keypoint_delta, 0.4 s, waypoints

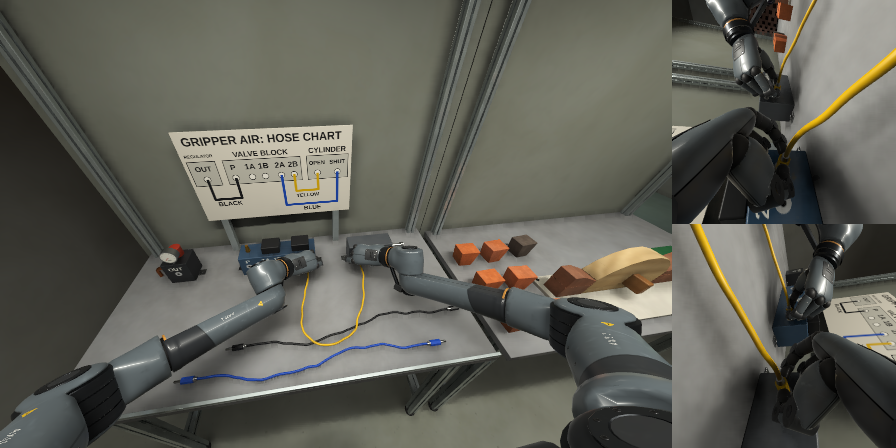R 77 606 549, -14 70 70, -98 -19 0, 3, tips 17 31 108, 25 56 110, 6 45 63, -14 43 56. L -98 608 522, -6 71 70, -94 19 -28, 3, tips 16 -32 107, 25 -57 109, 6 -45 63, -14 -43 56. Base. Camera 651, 0 63 77, 100 0 0

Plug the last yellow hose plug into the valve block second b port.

R500501496497500500506502500t505524488i498477483m500500500r500500500 L501498495505499502496501500t504478488i499521484m500500500r500500500 B500500500
